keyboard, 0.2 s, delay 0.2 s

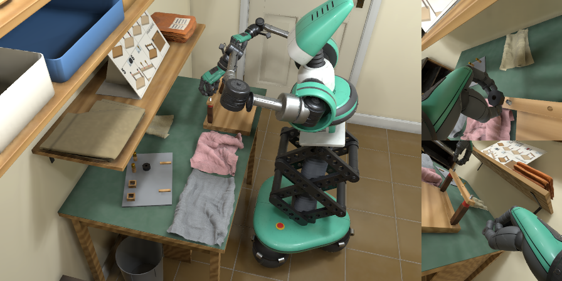R 132 1123 1913, -40 86 -32, -68 -51 -53, 0, tips 35 65 102, 20 42 64, 5 40 64, -10 38 59, -22 37 55. L 0 1070 1500, -1 100 0, 94 1 33, 29, tips 15 -23 125, 23 -67 125, 7 -66 125, -10 -43 56, -22 -41 51. Base. Camera 1286, 0 67 74, 100 0 0

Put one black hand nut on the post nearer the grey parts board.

L> w2 x15
